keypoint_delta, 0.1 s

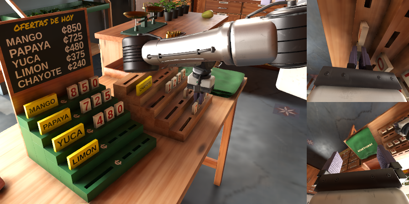R 462 144 1053, 0 100 0, -78 0 -62, 94. L 189 502 913, 0 100 0, -88 1 47, 9. Camera 573, 0 49 87, 100 -1 0

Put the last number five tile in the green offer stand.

R500500500500500500500500500 L500493500508501496492501504
